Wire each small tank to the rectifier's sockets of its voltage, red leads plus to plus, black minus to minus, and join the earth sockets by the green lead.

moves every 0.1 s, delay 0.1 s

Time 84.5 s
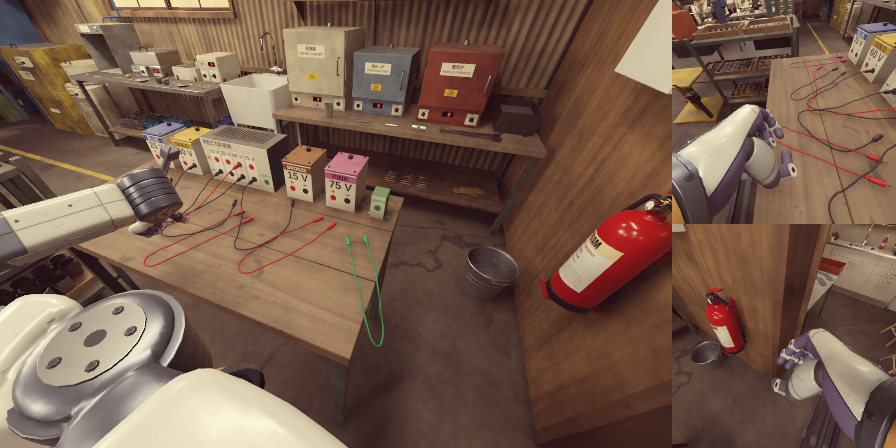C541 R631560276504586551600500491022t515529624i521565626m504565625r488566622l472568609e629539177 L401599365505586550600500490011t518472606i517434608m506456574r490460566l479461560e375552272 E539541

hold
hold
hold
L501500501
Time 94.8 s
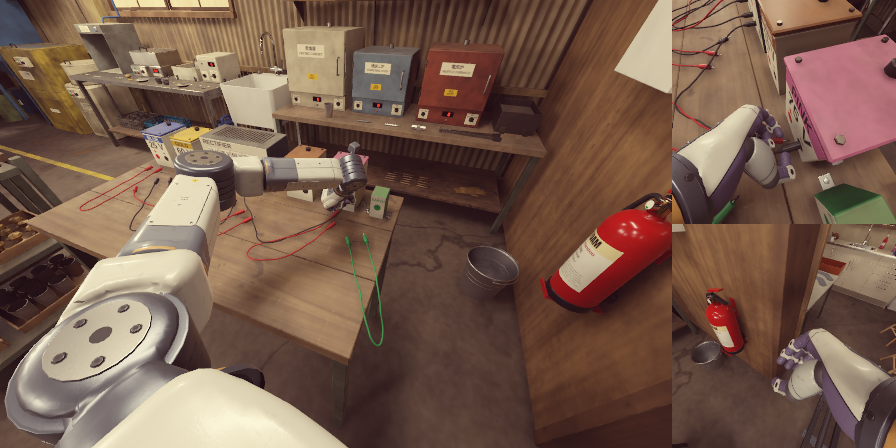C541 R631560276504586551600500491022t515529624i521565626m504565625r488566622l472568609e629539177 L505622416540584537589474463013t516472606i517433608m506456569r490459561l478460556e437560349 E539541

L478495499506515509500t501500500i500501500r500500502l500500502
L477500501506515509500t501500500m500500502r500500502
L475503501506515509500r500500502
L479505502506514508500r500500502l501500501
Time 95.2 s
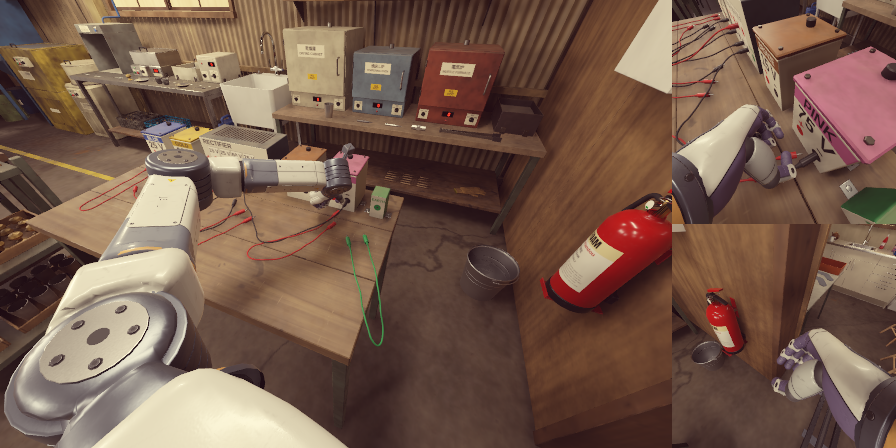C541 R631560276504586551600500491022t515529624i521565626m504565625r488566622l472568609e629539177 L496621415537585536582488444011t517472606i517434608m506456574r490460564l478460558e427559345 E539541

L483506502505513507500r500500502
L490509501504510505500
L494510500502507504500l500501501
L497508500501504502500
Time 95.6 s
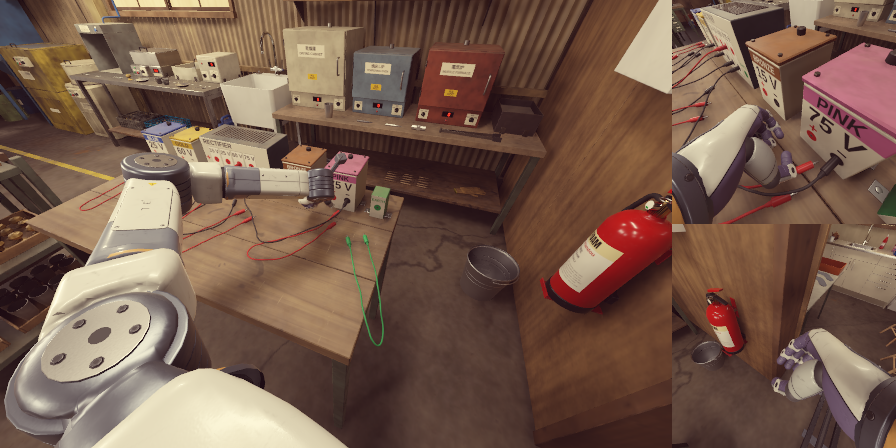C541 R631560276504586551600500491022t515529624i521565626m504565625r488566622l472568609e629539177 L490624416536586536572499431011t517472606i517434608m506456574r490460566l479460559e421560343 E539541

hold
hold
hold
hold
L502505503
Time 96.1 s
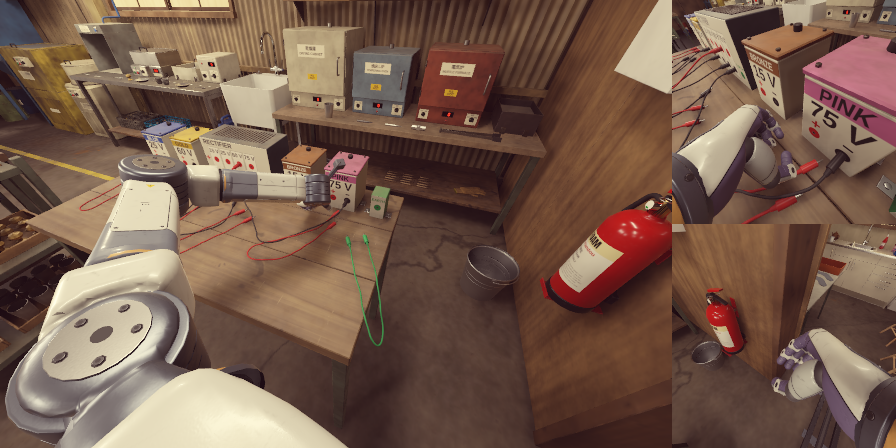C541 R631560276504586551600500491022t515529624i521565626m504565625r488566622l472568609e629539177 L490625416536586535571500429011t517472606i517434608m506456574r490460566l478461560e421560343 E539541

L505511506
L509517508
L512518507
L515514501501499500500e517502507
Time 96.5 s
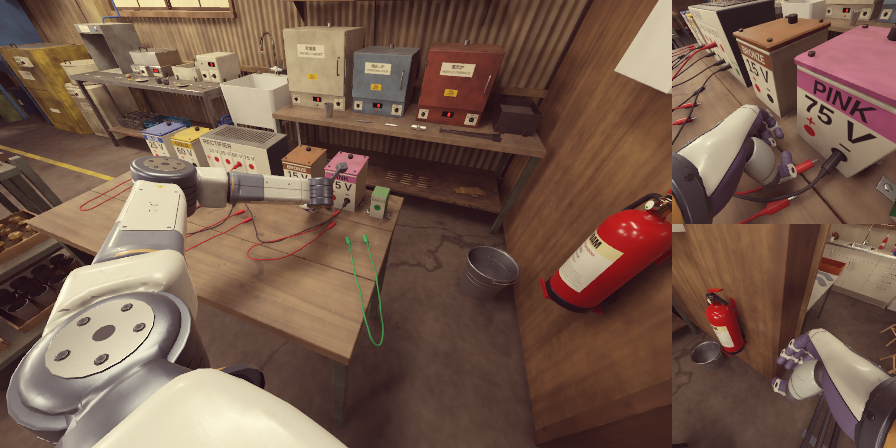C541 R631560276504586551600500491022t515529624i521565626m504565625r488566622l472568609e629539177 L493631418536587535571500429011t517472606i517434608m506456574r490460566l478461560e426562345 E539541

L516506494e513501505
L516502490e511502504
L514504489e509504503
L509508493e506502502
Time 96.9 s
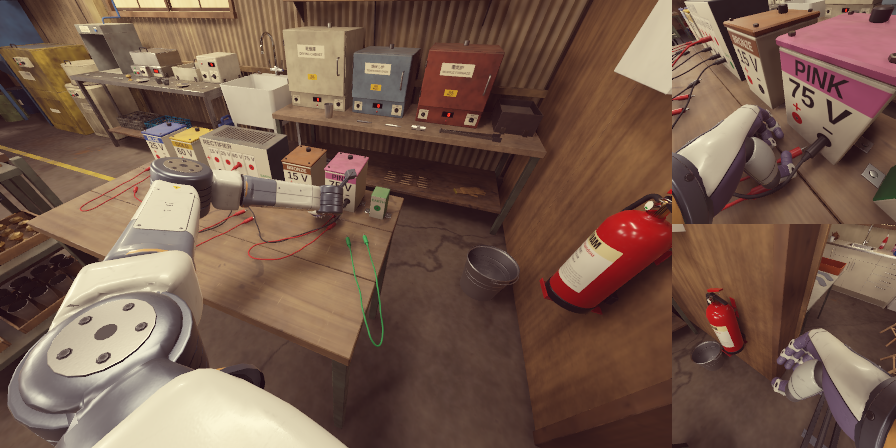C541 R631560276504586551600500491022t515529624i521565626m504565625r488566622l472568609e629539177 L499634416535586537572500430011t517471606i517434608m506456574r490460566l478461560e430563347 E539541

L504511497t500495500i501505500
L501509499
L500505499i501505500
Lt500499500i500505500
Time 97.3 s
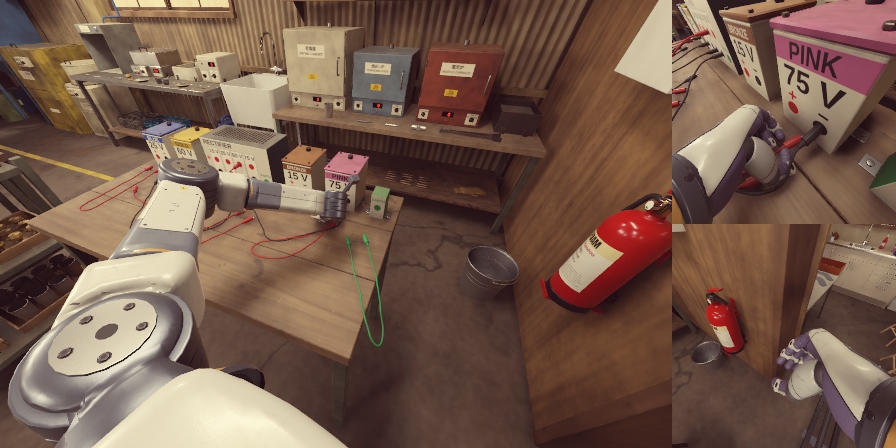C541 R631560276504586551600500491022t515529624i521565626m504565625r488566622l472568609e629539177 L500636415535586536571500430004t518467606i518439608m506456574r490460566l478461560e432564347 E539541

L500501500t500504500i500505500
Li501505500
Li501505500
Li501505499
